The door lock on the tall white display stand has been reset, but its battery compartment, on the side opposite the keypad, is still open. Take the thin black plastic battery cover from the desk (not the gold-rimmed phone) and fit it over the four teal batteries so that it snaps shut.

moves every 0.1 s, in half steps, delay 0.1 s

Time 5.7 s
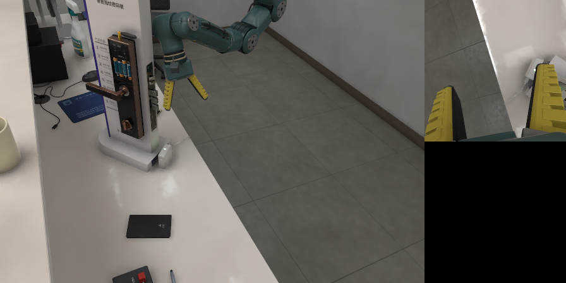C541 R486650468525592471408514464092e529619527

hold
R505500485497500501500
R512498464492500506500
R522496436487496506500
R532494412485494506500
R541488392485492506500
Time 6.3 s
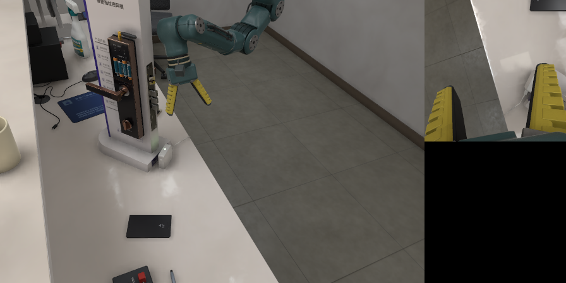C541 R490649455523591465408508461092e530620525

R548486385489488502500
R550482384492486499500
R553478383492486497500
R555478383495486496500
R556476386497486497500
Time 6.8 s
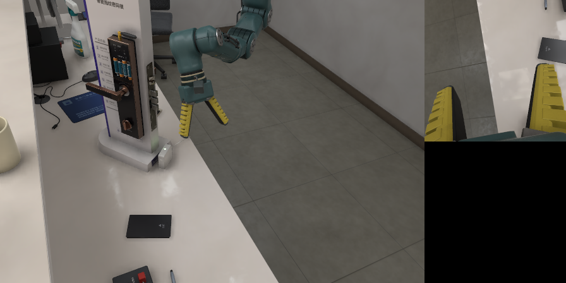C541 R504645425527588462414505449092e526616508

R556472386497488497500
R557472389497488497500
R557472389497490497500
R559472389497490497500
R561470390496490499500
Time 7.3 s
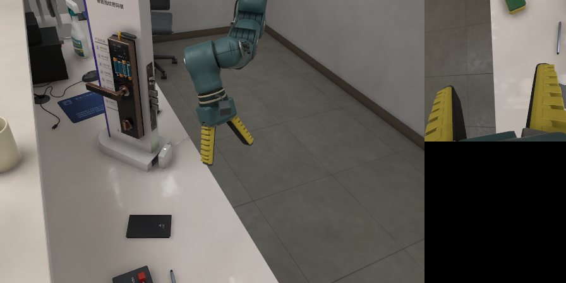C541 R519638396534587464420507440092e526605485

R561468390494492498500
R562466394494494498500
R559468402492496499500
R555470413489498501500
R546474427487500500500
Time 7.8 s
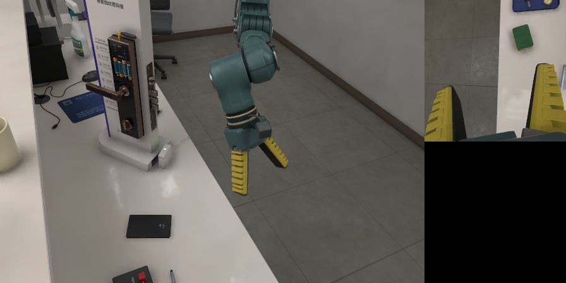C541 R535630369537585462424505435092e532587464

R537478443489502501500
R527484459489502501500
R515492475
R504498489
R499498496
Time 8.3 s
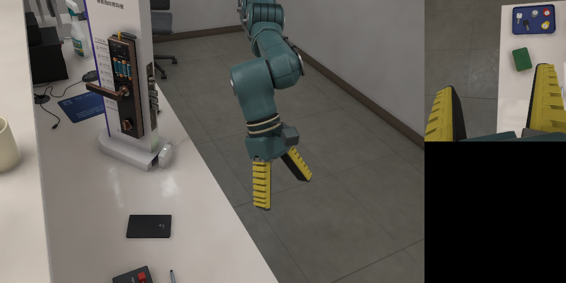C541 R541626360537582457423500436092e535579459

hold
hold
R500496500
R500488500e499492502
R500478500e500480500
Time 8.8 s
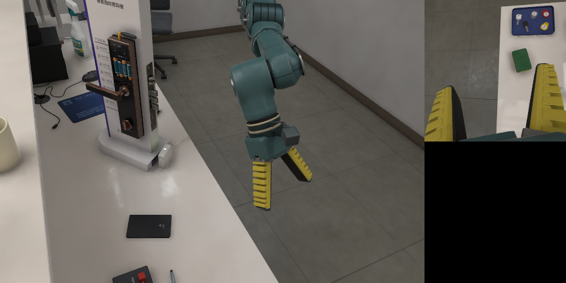C541 R541625360537582456423500436092e535579459

R500468500e500468500
R500460500e500462500
R500454500e500458500
R500454500e500458500
R500458500e500460500
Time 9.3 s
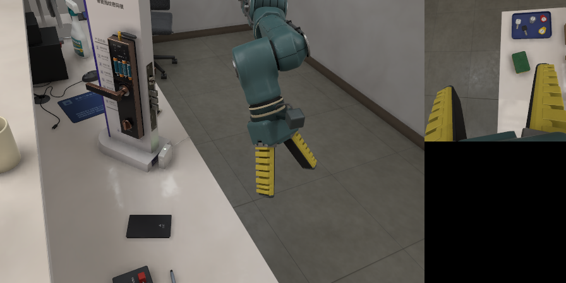C541 R541614360537582456423500436092e535569459

R500466500e500464500
R500468500e500466500
R500468500e500468500
R500470500e499468502
R500468500e499466502
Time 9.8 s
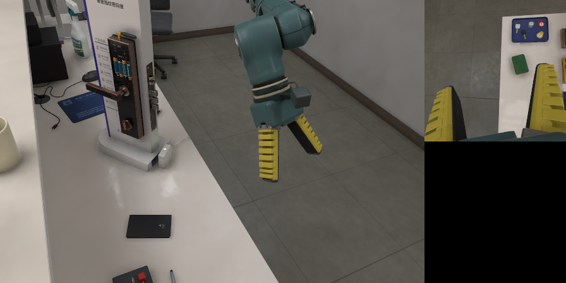C541 R541605360537582456423500436092e535560459

R500464500e499464502
R500466500e500466500
R500470500e499468502
R500468500e499468502
R500466500e500468500
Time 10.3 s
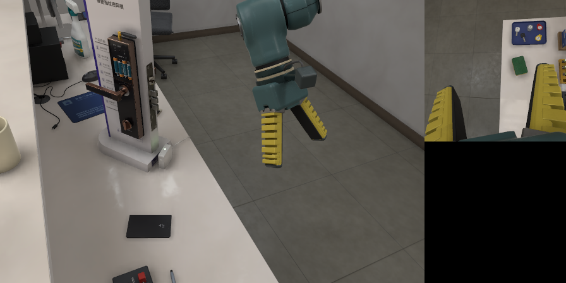C541 R541596360537582456423500436092e535551459

R500468500e499470502
R500474500e499472502
R500474500e499472502
R500470500e499470502
R500468500e499470502
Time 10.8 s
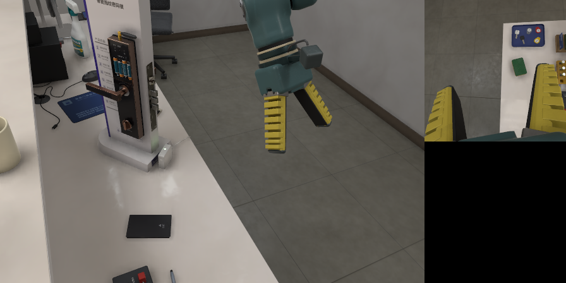C541 R541589360537582456423500436092e535543459

R500470500e499472502
R500476500e499474502
R501474498e500474500
R500476500e499478502
R500478500e501480503
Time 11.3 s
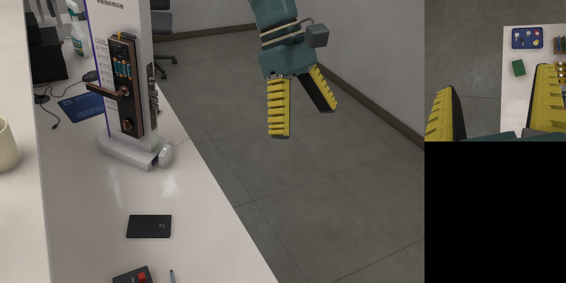C541 R541581360537582456423500436092e535536459

R500482500e499482502
R501484498e499484502
R500488500e499486502
R500486500e499486502
R500486500e499486502
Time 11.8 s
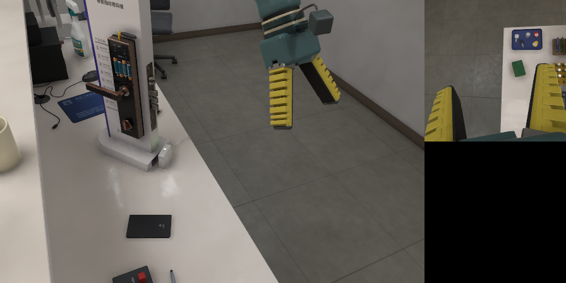C541 R541577360537582456423500436092e535532459

R500484500e499484502
R500484500e499484502
R500484500e499484502
R500484500e499484502
R500486500e499486502
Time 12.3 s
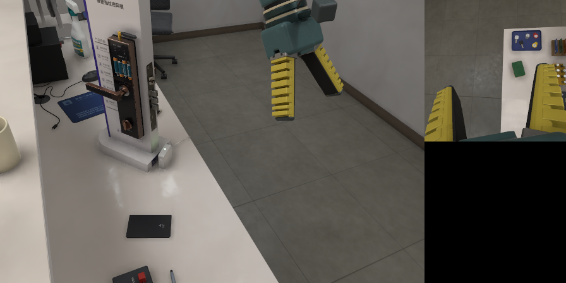C541 R541573360537582456423500436092e535527459

R500486500e499486502
R500490500e499488502
Re499492502
Re499496502
Re499496502
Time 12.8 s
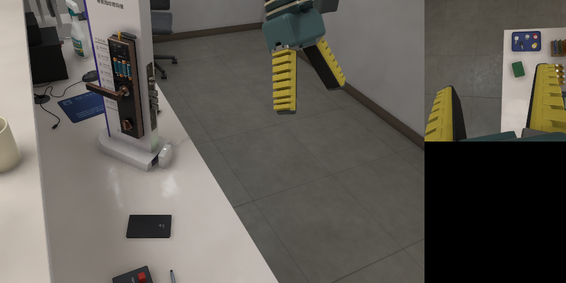C541 R541571360537582456423500436092e535525459

hold
hold
B501500501
B505500504
B510500508
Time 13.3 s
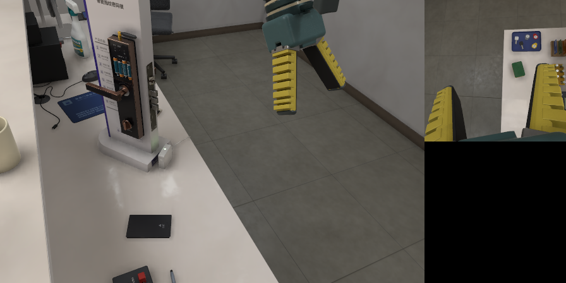C541 R542571359537582456423500436092e535525459

B516500513
B522500518
B529499523
B534499527
B539498531
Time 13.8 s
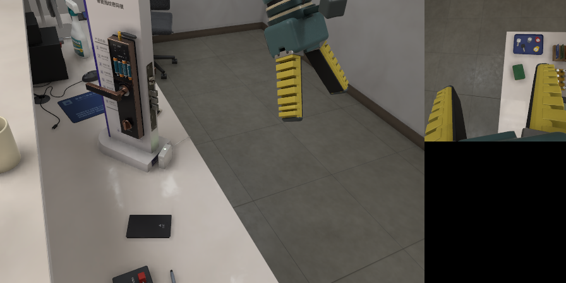C541 R542571355540582459428500430092e529525454

B544496535
B550495539
B554494542
B558491545
B562488548
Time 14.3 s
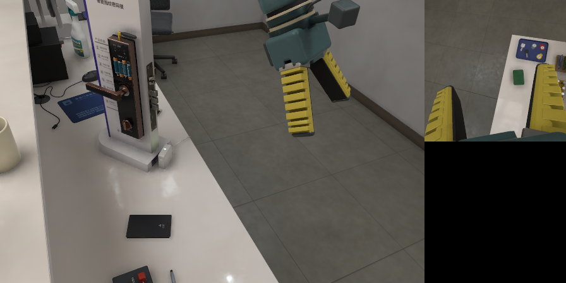C541 R543571348545582465439500421092e515525444

R498500499 B565485550
B567482552
B569480553
B570476554
B569472555
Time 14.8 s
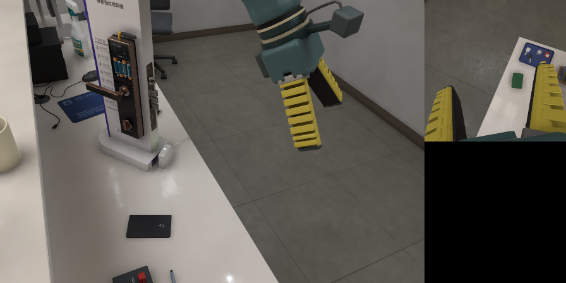C541 R541571344551582475456500410092e495524433

B568470555
B567468555
B565465554
B561463553
B558462551
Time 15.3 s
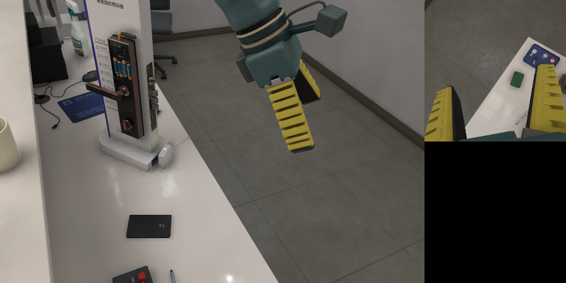C541 R535571346555582485474500403092e472524423

B554462549
B550462547
B545463545
B540464542
B535466538
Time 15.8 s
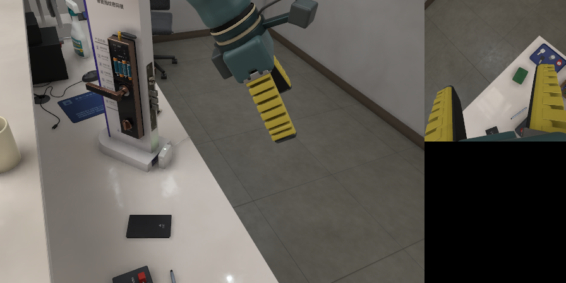C541 R528571353557582495491500400092e452524418

B531469534
B527472530
B522475527
B517479522
B514484517
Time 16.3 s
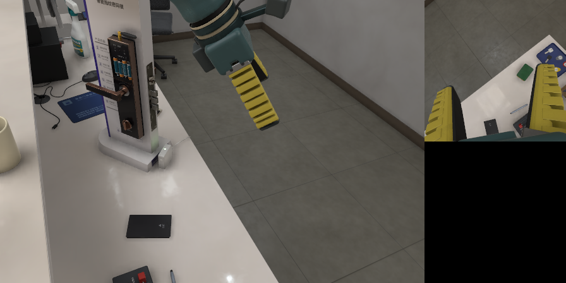C541 R522571359557582501502500400092e440524416

B510488513
B506492508
hold
hold
hold
